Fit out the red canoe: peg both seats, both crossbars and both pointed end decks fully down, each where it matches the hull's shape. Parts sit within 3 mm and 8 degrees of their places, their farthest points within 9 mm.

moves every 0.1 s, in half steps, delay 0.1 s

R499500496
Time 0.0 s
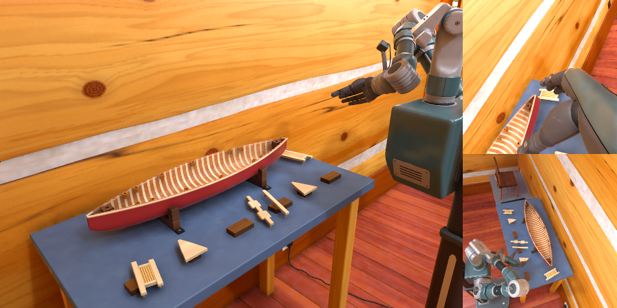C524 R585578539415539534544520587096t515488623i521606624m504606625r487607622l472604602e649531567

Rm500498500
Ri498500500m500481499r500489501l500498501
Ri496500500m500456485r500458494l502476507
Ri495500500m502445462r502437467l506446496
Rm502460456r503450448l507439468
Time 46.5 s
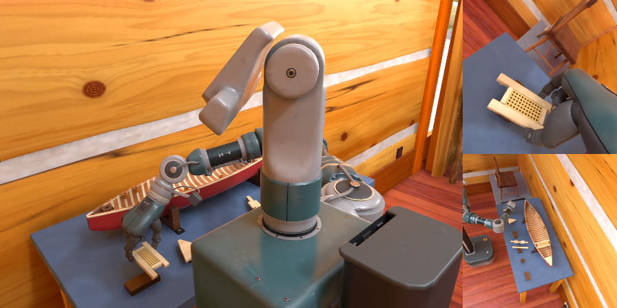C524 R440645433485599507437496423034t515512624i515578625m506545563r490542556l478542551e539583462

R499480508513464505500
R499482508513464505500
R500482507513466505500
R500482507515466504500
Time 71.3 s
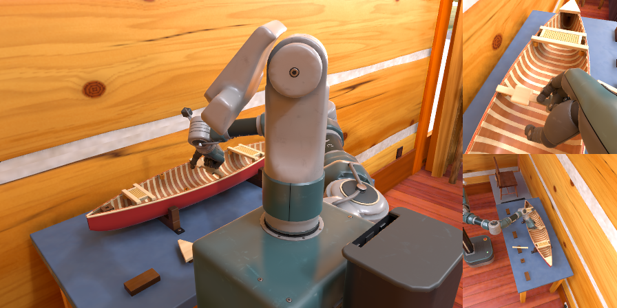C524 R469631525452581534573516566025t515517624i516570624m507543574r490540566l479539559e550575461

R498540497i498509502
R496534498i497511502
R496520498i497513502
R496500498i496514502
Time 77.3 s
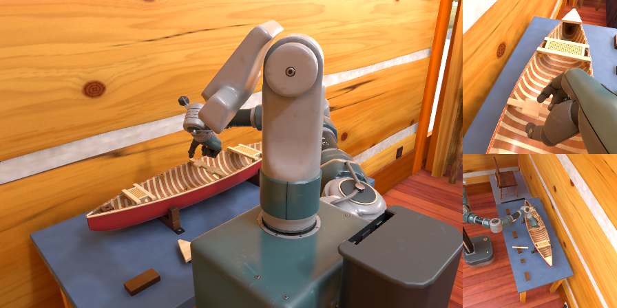C524 R472623528454582534576516563021t515521624i515571625m507543574r490540566l479539560e550572461

R598508451504512495500i501496500e585496489
R598514451504512495500t500508499i501490498m500500498r500501498l500500498
R598520451504512495500t500501500i500498500m499500500r500500501l501500500
R596524452503514493500i499503500m500500501r500500501
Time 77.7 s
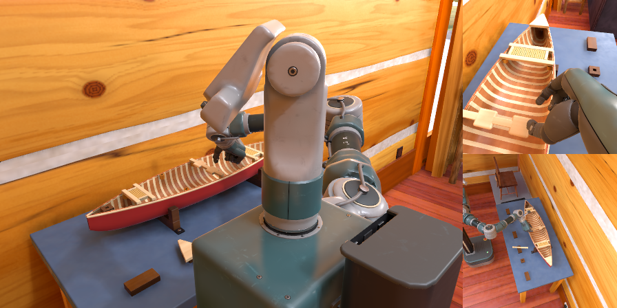C524 R493626519461582541581511557012t515527624i516564625m506543573r490540565l479539559e569573458

R594528454503514493500l500500501
R593534455503512493500
R593538455503512493500
R591542456504514495500
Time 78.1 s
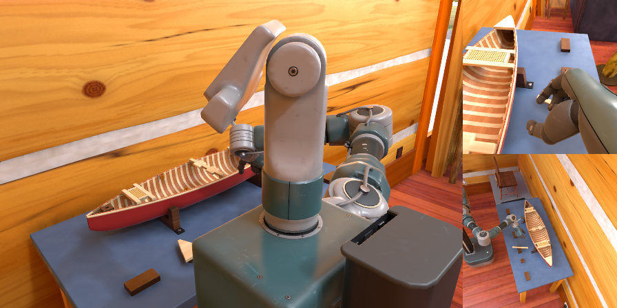C524 R513633510468583546587506549017t515524624i515569625m507543575r490540566l478539560e585579452

R588548455504514495500
R583552459503512493500
R568548465503510493500
R551540475502508496500
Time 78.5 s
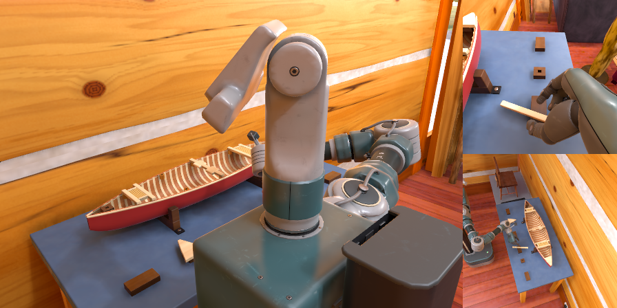C524 R531643502476583550591501542017t515524624i515570625m507543575r490540566l478539560e596585446

R529524485
R510508493499502498500
hold
hold
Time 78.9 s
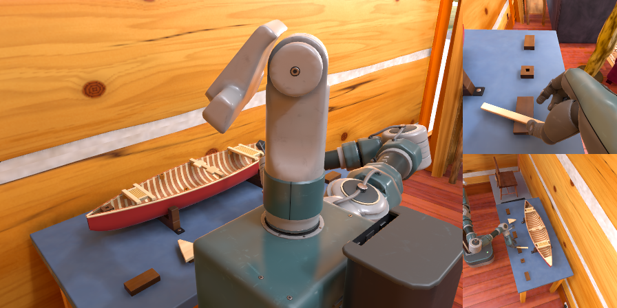C524 R535646500478583551592500540017t515524624i515570625m507543575r490540566l478539560e598586444

R491502518
R481508540e472490519
R475514554e456484528
R476518556
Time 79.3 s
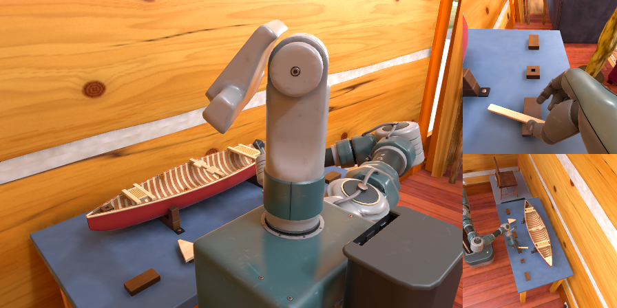C524 R532648508478583551592500540017t515524624i515570625m507543575r490540566l478539560e593584448

R480522548
R485528535
R493528517
R498524504t500503500i500498500
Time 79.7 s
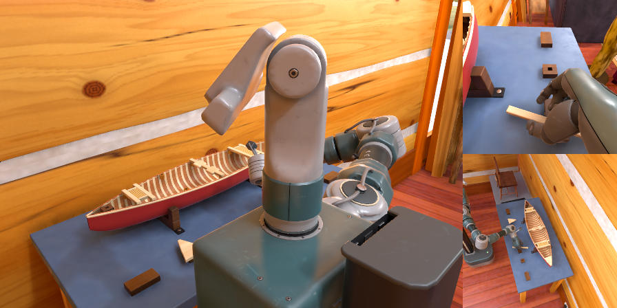C524 R528654516478583551592500539017t515524624i515570625m507543575r490540566l478539560e586584452

R499522498t500505500i500496500
R498520497
R499512496t500504500i500496500
R500504497t499504500i500496500
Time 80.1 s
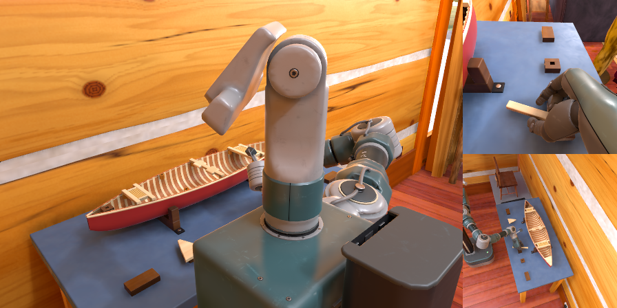C524 R528658516478583551592501539010t515529624i515566625m507543575r490540566l478539560e584585453

Ri500496500
R500498497t500504500i501496500
Rt500504500i500496500
Rt500504500i500496500
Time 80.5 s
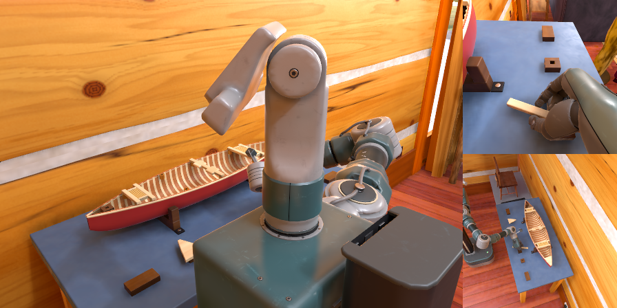C524 R528659516478583551592501539004t515533624i516561625m507543575r490540566l478539560e584585453

Rt501500500i500499500
Rt501504498i501495498m500500499r500500499
Rt501510497i502490497m500500497r500500497l501500497
Rt501514496i502488496
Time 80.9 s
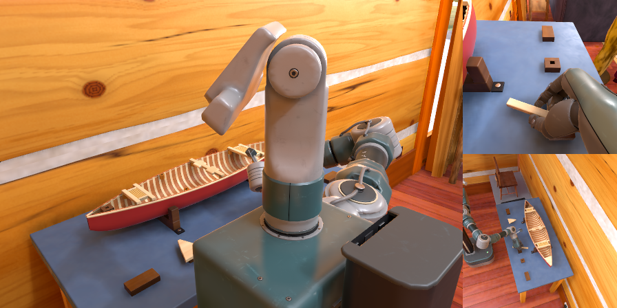C524 R528659516478583551592501539002t515534624i516559625m507544573r490540565l479539559e584585453

R500496497t501513496m500500497r500500497
R500480497t501513496i502487496m500500497r500500497l501500497
R499460496m500500497r500500497
R496430488502496499500m500500497r500500497
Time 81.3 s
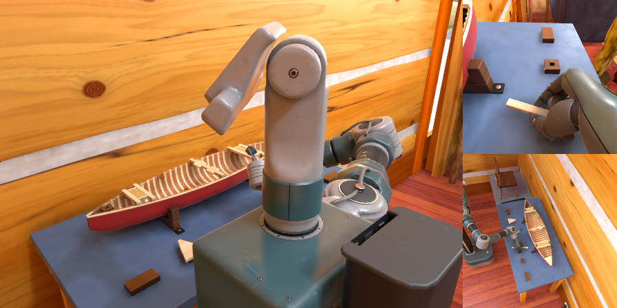C524 R528655516478583551592501539001t515535624i516559625m507544570r491540561l479539555e586584452

R489406481500492500500m500500497r500500497l500500498
R472398478500490500500
R452404480500490500500t502513496m500500497r499501498l500501498
R428418484500488500500e469464515
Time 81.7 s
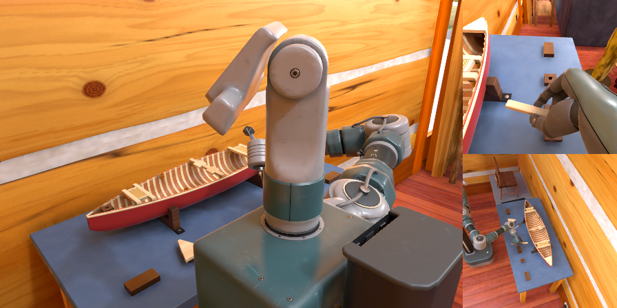C524 R523635512475583549589500545001t515535624i516559626m507544566r490540558l479539553e588581450

R413430490500488500500m500500497r500501498l500501499
R402444493502488499500
R396458494500488500500
R393468497501488502500m500501499r499502499l500501499
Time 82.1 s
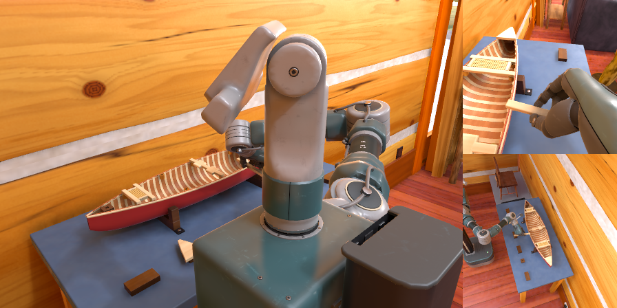C524 R502623511470583547585500553001t515535624i516559626m507544564r491541557l479540552e574573456

R392478499501488502500
R391486501500488500500
R389494502500488500500
R386500501501488502500
